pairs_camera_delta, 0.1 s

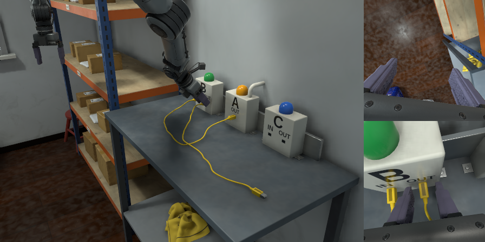R 88 -85 1315, 56 56 61, 52 34 -78, 40. L -585 -268 1401, 3 91 42, 100 -1 -4, 94. Base. Camera 1337, -3 -91 -42

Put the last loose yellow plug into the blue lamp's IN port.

R: position x=-12 y=-4 z=-16 rotation rx=+0.0 ry=+0.5 rz=+0.2 | L: position x=+0 y=+0 z=+0 | base forward=+0 left=+0 turn_left=+0.0
